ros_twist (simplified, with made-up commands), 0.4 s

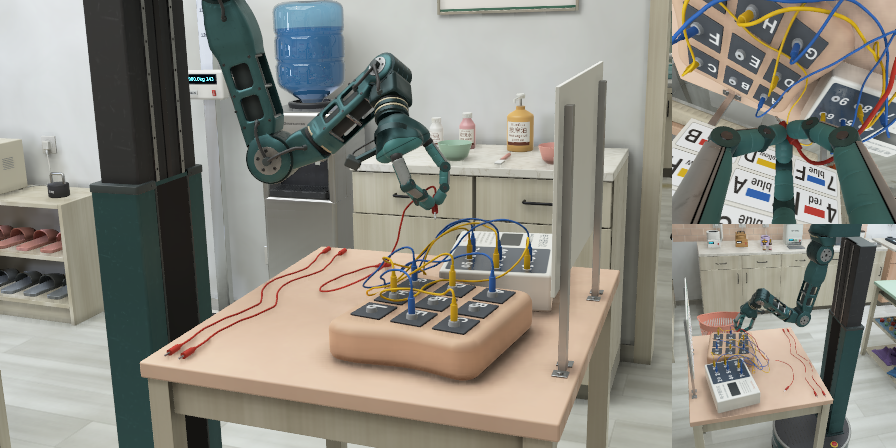R 473 -25 215, 47 -3 -88, 12 99 2, 4, tips 0 -6 147, 11 6 150, -10 6 150. Base. Camera 911 -1449 552, -39 89 -24, 92 39 -4

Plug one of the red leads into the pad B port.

twist: {linear: {x: 0.171, y: -0.116, z: -0.003}, angular: {x: 1.06, y: 0.15, z: -0.21}}
gripper: {position: 0.000}
thumb: {thumb_x: 0.000, thumb_y: 0.000, thumb_z: 0.000}
index: {index_x: 0.000, index_y: 0.000, index_z: 0.000}
middle: {middle_x: 0.000, middle_y: 0.000, middle_z: 0.000}
cmd_vel: {linear: {x: 0.000, y: 0.000}, angular: {z: 0.000}}
